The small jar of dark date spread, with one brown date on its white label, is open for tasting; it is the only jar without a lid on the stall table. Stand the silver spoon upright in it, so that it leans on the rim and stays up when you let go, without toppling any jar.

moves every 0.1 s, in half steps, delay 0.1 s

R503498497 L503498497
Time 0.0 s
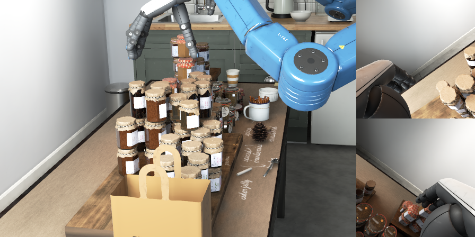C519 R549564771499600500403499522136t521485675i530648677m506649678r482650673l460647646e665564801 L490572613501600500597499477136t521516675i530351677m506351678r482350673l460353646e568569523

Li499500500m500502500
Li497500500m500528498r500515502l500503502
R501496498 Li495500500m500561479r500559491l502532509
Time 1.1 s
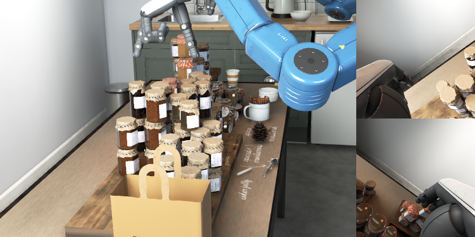C519 R549564771499600500403499522136t521485675i530648677m506649678r482650673l460647646e665564801 L490572612501600500597499477100t521516675i522352676m509438607r486444598l470445586e568569523

Lt500499500i500508502r500499498l500500499
L519500501t500495501i500512502
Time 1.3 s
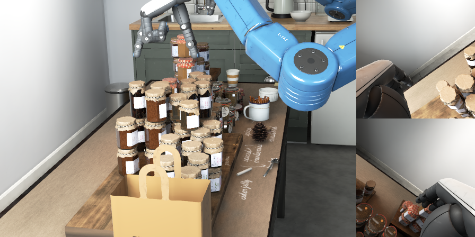C519 R549564771499600500403499522136t521485675i530648677m506649678r482650673l460647646e665564801 L490572612501600500597499477099t521516675i522352676m509438606r486444596l470445585e568569523

L539502504502500501500t500493501i500513501
L563510509t500491501i500511500
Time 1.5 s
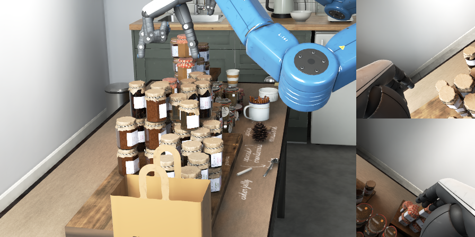C519 R549564771499600500403500522136t521485675i530648677m506649678r482650673l460647646e665564801 L492573613501600500597499477091t522512676i522362678m509438606r486443594l470445584e568569523

L580516514503502499500t500490500i500510500
L592526518t499490500i499510500
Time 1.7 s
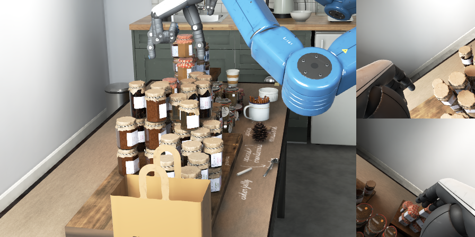C519 R549564771499600500403500522136t521485675i530648677m506649678r482650673l460647646e665564801 L501574615500600501597500477078t522504677i522371678m509438606r486443594l469445584e571573521

L596534518503502497500t499490500i499510500
L597544520503504497500t500490500i500510500
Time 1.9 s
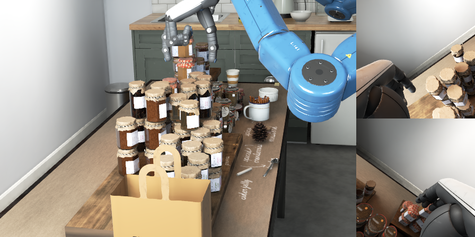C519 R549564771499600500403500522136t521485675i530648677m506649678r482650673l460647646e665564801 L508577616500600502597500477071t521499676i521376678m509438606r486443594l469445584e572574520

L593552519503504497500t500489500i500510498
L589558519504504495500t500489500i500510492
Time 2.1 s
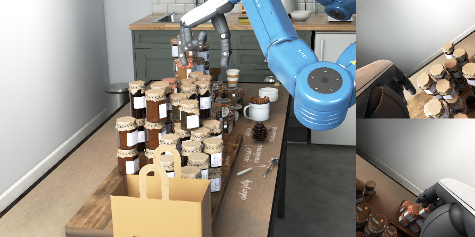C519 R549564771499600500403500522136t521485675i530648677m506649678r482650673l460647646e665565801 L518581619500600503597501476061t521493677i521383678m509438606r486443594l469445584e575579518

L585564520504502495500t500489500i500510486
L582568521504502495500t501490496i502509483e532542489
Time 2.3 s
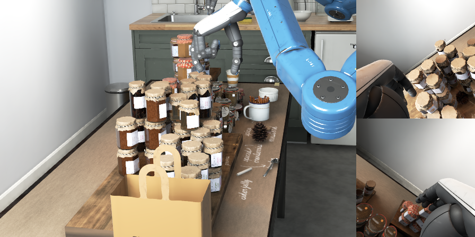C519 R549564771499600500403500522136t521485675i530648677m506649678r482650673l460647646e665565801 L529589622501600505597500475047t521484677i521393669m509438606r486443594l469445584e580585516

L578574521503502497500t500490489i502509487
L571578521503504497500t501490482i502509494
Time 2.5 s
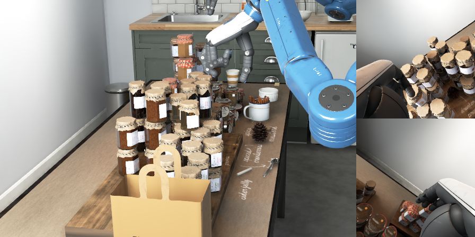C519 R549564771499600500403500522136t521485675i530648677m506649678r482650673l460647646e665565801 L535595623502600506597500475039t522478674i523398660m509438606r486443594l469445584e582588515

L567582521505504498500t500494486i501509498
L562584522505504498500t501494490i500505500
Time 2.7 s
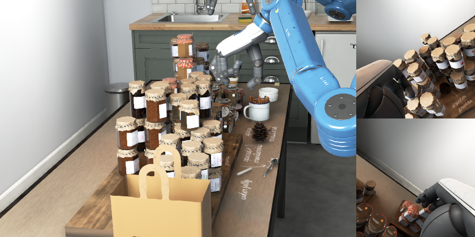C519 R549564771499600500403500522136t521485675i530648677m506649678r482650673l460647646e665565801 L542603626502600507596500473029t522471662i524404657m509438606r486443594l469445584e586592514

L559586520505502498500t502493495i501505500
L554590521505502498500t502491497
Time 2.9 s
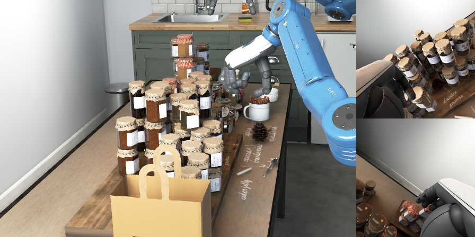C519 R549564771499600500403499522136t521485675i530648677m506649678r482650673l460647646e665565801 L548612628503600509596500472024t523468657i524407657m509438606r486443594l469445584e591597513

L550592521505502498500t501492499e546540492
L545594522504502500500i500501500
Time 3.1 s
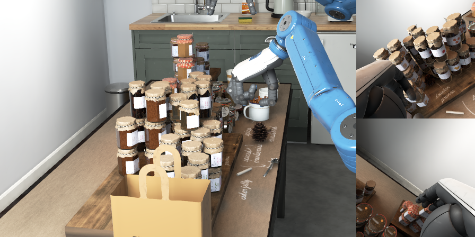C519 R549564771499600500403499522136t521485675i530648677m506649678r482650673l460647646e665565801 L554622631504599511596499472017t524462655i525410657m509438606r486443594l469445584e596602512

L539596521504502500500
L536598523504502500500t500498500
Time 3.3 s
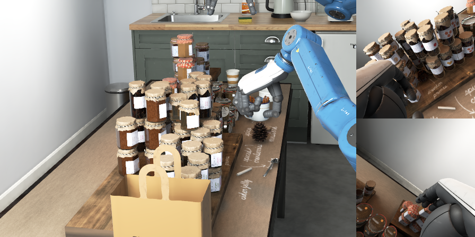C519 R549564771499600500403499522136t521485675i530648677m506649678r482650673l460647646e665565801 L558631634504599512596500471013t524459655i525410657m509438606r486443594l469445584e601606512

L533598521504502500500t500501499i500502499m500500499r500500499
L527600519504502500500t500498498i500505498m500500497r500500497l501499498e544530498
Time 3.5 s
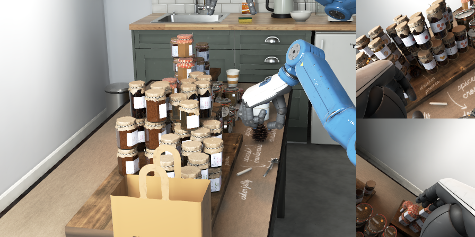C519 R549564771499600500403499522136t521485675i530648677m506649678r482650673l460647646e665565801 L562642636505599513596499470012t524458655i525410657m509438606r486443594l469445584e606610512

L523600519504502500500t500499500i499500500m500499500r500500499l501500500
L517590517504502500500i500498501m500500501r500500501
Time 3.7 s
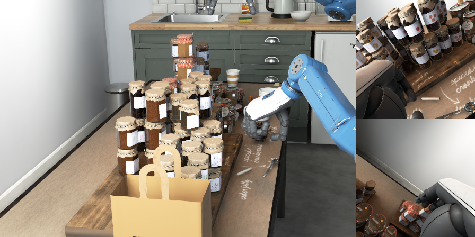C519 R549564771499600500403499522136t521485675i530648677m506649678r482650673l460647646e665565801 L564652639505599514595499469011t524457653i525413655m509439604r486443593l470444583e611614512

L513576516
L507556509504500501500
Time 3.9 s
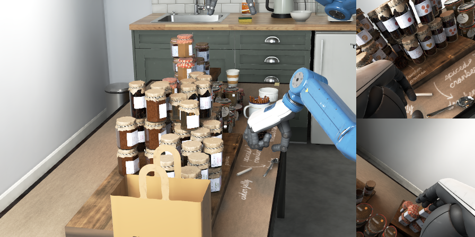C519 R549564771499600500403499522136t521485675i530648677m506649678r482650673l460647646e665565801 L566662641506599515595499469011t524457654i525410657m509438605r486443594l470445584e615617512

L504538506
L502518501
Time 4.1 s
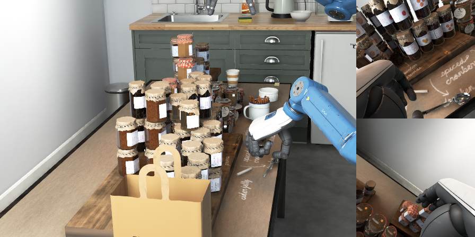C519 R549564771499600500403499522136t521485675i530648677m506649678r482650673l460647646e665565801 L567667642506599516595499468012t524457654i525410657m509438605r486443594l470445584e617619513

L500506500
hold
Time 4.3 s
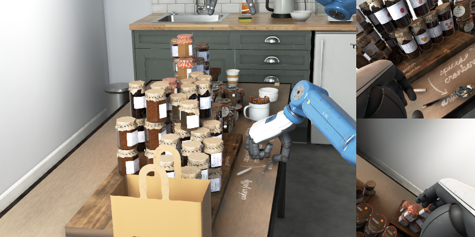C519 R549564771499600500403499522136t521485675i530648677m506649678r482650673l460647646e665565801 L567669642506599516595500469012t524457654i525410657m509439605r486443594l470445584e619620513

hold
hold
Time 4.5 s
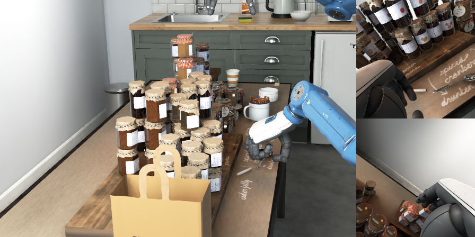C519 R549564771499600500403499522136t521485675i530648677m506649678r482650673l460647646e665565801 L567669642506599516595500469012t524457654i525410657m509439605r486443594l470445584e619620513

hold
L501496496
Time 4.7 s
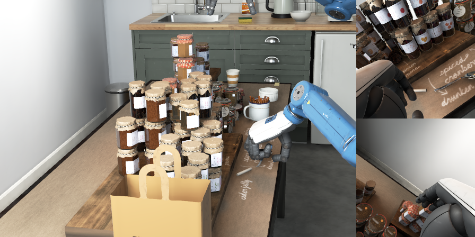C519 R549564771499600500403499522136t521485675i530648677m506649678r482650673l460647646e665565801 L567669643505599516595500469012t524457654i525410657m509439605r486443594l470445584e619620513

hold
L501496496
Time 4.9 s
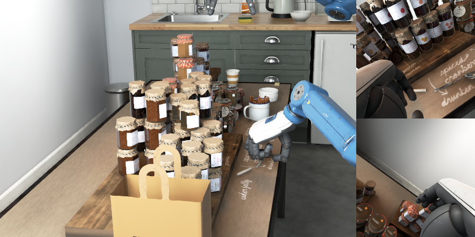C519 R549564771499600500403499522136t521485675i530648677m506649678r482650673l460647646e665565801 L567669642505599516595500469012t524457654i525410657m509439605r486443594l470445584e619620513

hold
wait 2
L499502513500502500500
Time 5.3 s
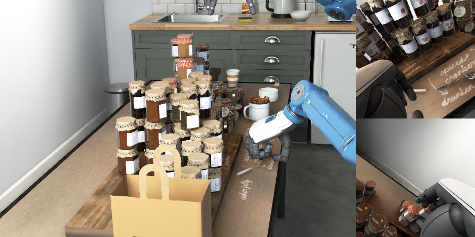C519 R549564771499600500403499522136t521485675i530648677m506649678r482650673l460647646e665565801 L567668642505599516595500469012t524457654i525410657m509439605r486443594l470445584e619620513

L497508529502506501500e482506525
L495512547502510501500e475508538
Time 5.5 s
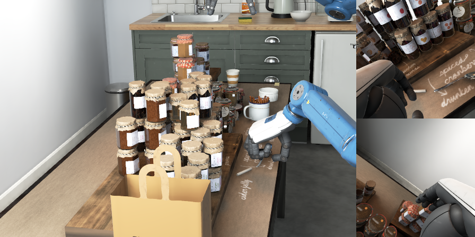C519 R549564771499600500403499522136t521485675i530648677m506649678r482650673l460647646e665565801 L567669644506599516595500468012t524457654i525410657m509439605r486443594l470445584e619620514

L492516555500512500500
L491518563500514500500
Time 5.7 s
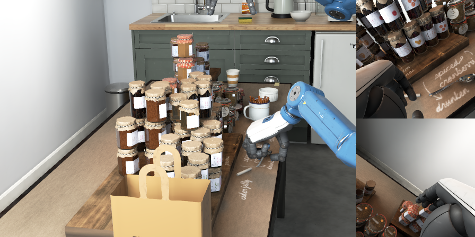C519 R549564771499600500403499523136t521485675i530648677m506649678r482650673l460647646e665565801 L566671649506598516593500464012t524457654i525410657m509439605r486443594l470445584e616621517

L491520563502512501500
L494524554502510501500
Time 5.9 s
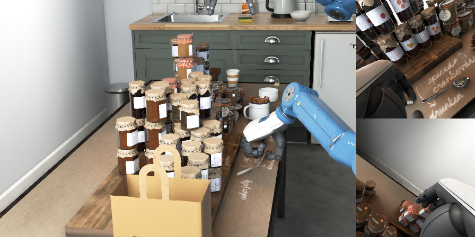C519 R549564771499600500403500522136t521485675i530648677m506649678r482650673l460647646e665565801 L565673656507599515591499459012t524457654i525410657m509439605r486443594l470445584e614622523

L495526541
L497524525502502501500
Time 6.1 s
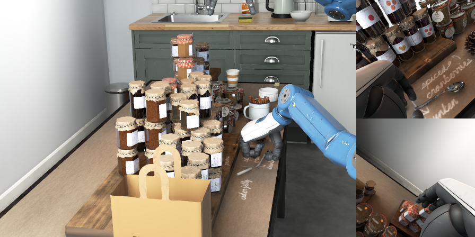C519 R549564771499600500403500522136t521485675i530648677m506649678r482650673l460647646e665565801 L564676662508599515590499456012t524457654i525410657m509438605r486443594l470445584e612624528

L500522511
L502518501
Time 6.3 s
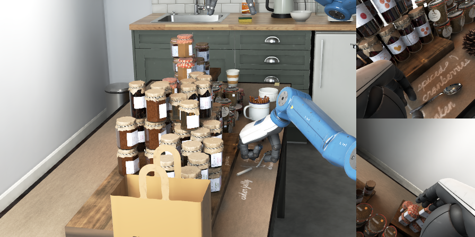C519 R549564771499600500403499522136t521485675i530648677m506649678r482650673l460647646e665565801 L563679664508598516590499456012t524457654i525410657m509439605r486443594l470445584e612625531

L503516499
L501510498
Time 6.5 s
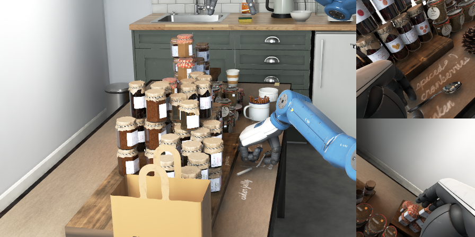C519 R549564771499600500403499522136t521485675i530648677m506649678r482650673l460647646e665565801 L564680664508598516590500456012t524457654i525410657m509439605r486443594l470445584e613626531

L501506498
hold
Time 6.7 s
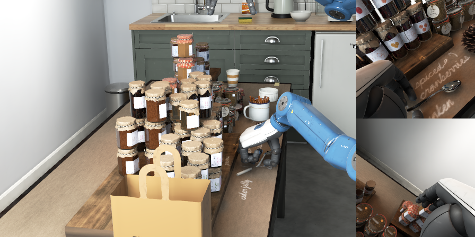C519 R549564771499600500403499522136t521485675i530648677m506649678r482650673l460647646e665565801 L563682664508598516590500456012t524457654i525410657m509439605r486443594l470445584e613626531

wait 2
L501500498
L501504498
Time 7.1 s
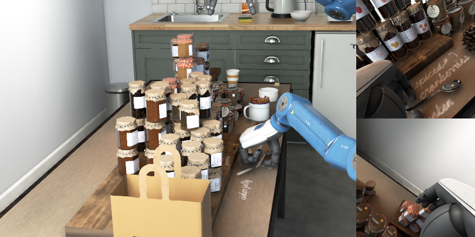C519 R549564771499600500403499522136t521485675i530648677m506649678r482650673l460647646e665565801 L563682664508598516590500456012t524457654i525410657m509439605r486443594l470445584e613626531

Le492496503
L501502498
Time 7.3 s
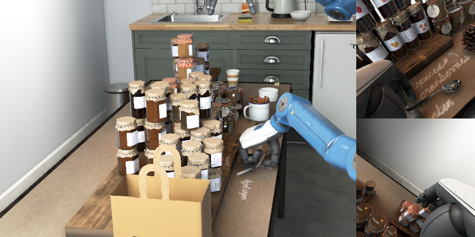C519 R549564771499600500403499522136t521485675i530648677m506649678r482650673l460647646e665565801 L563682664508598516590500456011t524457654i525410656m509439605r486443594l470445584e613626531

hold
Li499500500
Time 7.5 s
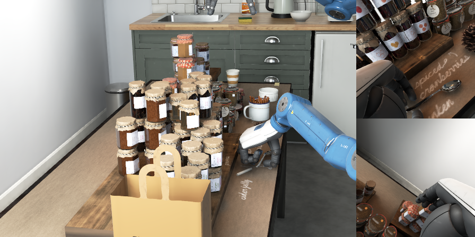C519 R549564771499600500403499522136t521485675i530648677m506649678r482650673l460647646e665564801 L563682664508598516590500456011t524457654i525410656m509439605r486443594l470445584e613626531

Lt500499501i499502500
Lt500495500i500505500
hold
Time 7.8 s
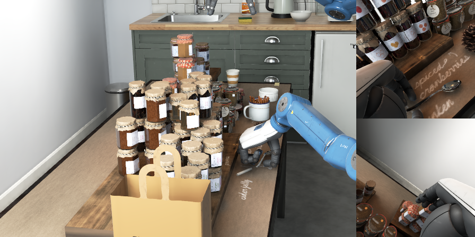C519 R549564771499600500403499522136t521485675i530648677m506649678r482650673l460647646e665565801 L563682664508598516590500456010t524456654i525411656m509439605r486443594l470445584e613626531

Li501505500
Lt500498501i501505501
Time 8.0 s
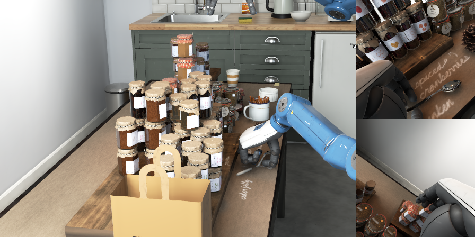C519 R549564771499600500403499522136t521485675i530648677m506649678r482650673l460647646e665565801 L563682665508598516590500456005t524453654i525414656m509439605r486443594l470445584e613626531

hold
Lt500498500i500505500
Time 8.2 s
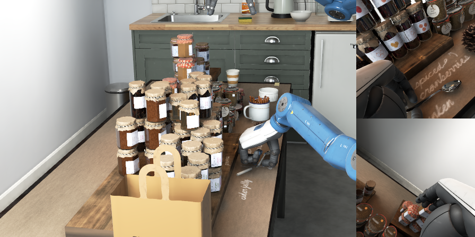C519 R549564771499600500403499522136t521485675i530648677m506649678r482650673l460647646e665565801 L563682665508598516590500456003t524452654i526417656m509439605r486443594l470445584e613626531

Lt500497500i500505500
Lt500497500i500505500
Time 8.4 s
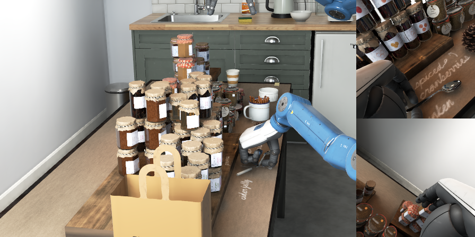C519 R549564771499600500403499522136t521485675i530648677m506649678r482650673l460647646e665565801 L563682665508598516590500456001t524451654i526419657m509439605r486443594l470445584e613626531

Lt500496500i501505500
Lt500496500
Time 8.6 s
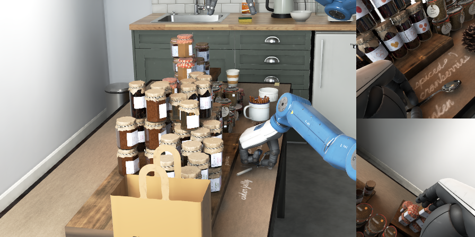C519 R549564771499600500403499522136t521485675i530648677m506649678r482650673l460647646e665565801 L563682665508598516590500456000t524449654i526422657m509439605r486443594l470445584e613626531

Lt500501500i500501500
Lt500498499i500503498m500499499r500500498l500500499
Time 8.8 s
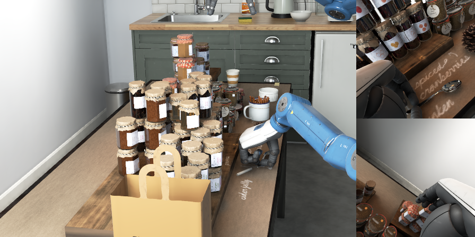C519 R549564771499600500403499522136t521485675i530648677m506649678r482650673l460647646e665565801 L563682665508598516590500456000t524447654i527424657m509439605r486443594l470445584e613626531

Lm500499497r500500496l500499497
Lt500497499i500503499m500500496r500500496
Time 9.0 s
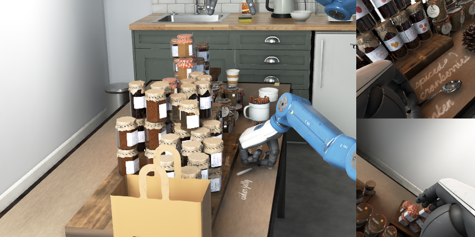C519 R549564771499600500403499522136t521485675i530648677m506649678r482650673l460647646e665565801 L563682665508598516590500456000t524447654i527425656m509438605r486443594l470445584e613626531

Lm500500496r500499496l500499497
hold
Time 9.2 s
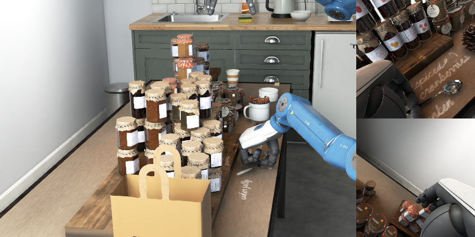C519 R549564771499600500403499522136t521485675i530648677m506649678r482650673l460647646e665565801 L563682665508598516590500456000t524447654i527425656m509438602r486443591l470444582e613626531

Lr500499498
Lm500500499l501500499
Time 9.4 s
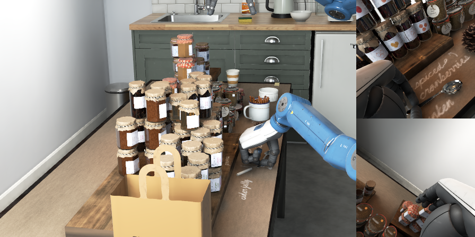C519 R549564771499600500403499522136t521485675i530648677m506649678r482650673l460647646e665565801 L563682665508598516590500456000t524447654i527425656m509438599r486442588l470443580e613626531

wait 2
L501496496
L501490496
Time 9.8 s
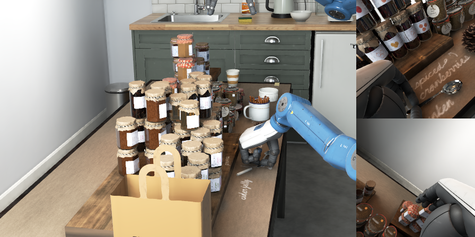C519 R549564771499600500403499522136t521485675i530648677m506649678r482650673l460647646e665565801 L563682665508598516590500456000t524447654i527425656m510438599r486442588l470443579e613626531

L501480498t501496499i501503499r500500499
L501474498m499500498l500500499
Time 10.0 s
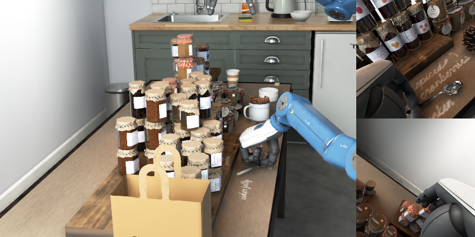C519 R549564771499600500403499522136t521485675i530648677m506649678r482650673l460647646e665565801 L563681664508598516590500456000t524447654i526425657m510438599r486442588l470443579e613626531

L501468498i501504498m500500496r500499497l500499498
L501464498t500496498m500500496r500499496l500499497
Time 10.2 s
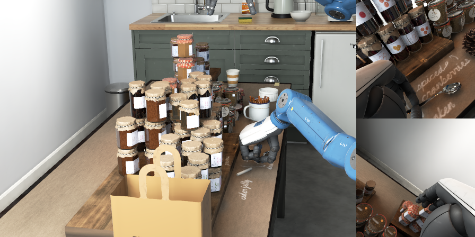C519 R549564771499600500403499522136t521485675i530648677m506649678r482650673l460647646e665565801 L563678664508598516590500456000t525446654i527425657m509438598r486442587l470443579e612625531

L503462499i500505497m500500496r499499496l501499497
L503466499m500500496r499499496l501499497
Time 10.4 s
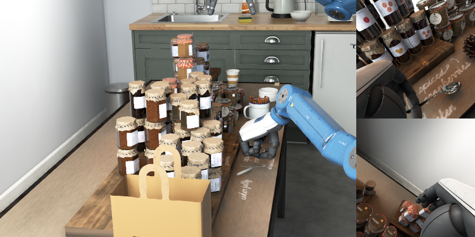C519 R549564771499600500403499522136t521485675i530648677m506649678r482650673l460647646e665565801 L563675664508598516590500456000t525446654i527425657m509438595r486441584l469442577e611625531

L501480498
L501490498i501505497m500499497r500499497l500499498
